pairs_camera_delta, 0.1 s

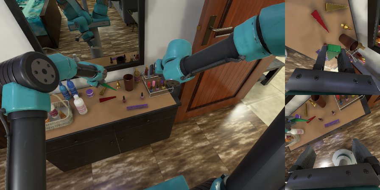R 83 -91 681, -21 25 94, 98 9 20, 94. L -268 -78 941, 15 27 95, 39 -90 20, 30. Camera 868, 0 -68 -74

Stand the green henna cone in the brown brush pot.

R: position x=+0 y=+0 z=+0 rotation rx=+0.0 ry=-0.1 rz=+0.0 | L: position x=+31 y=-41 z=+13 rotation rx=+5.0 ry=-0.5 rz=+12.0 grip=-2
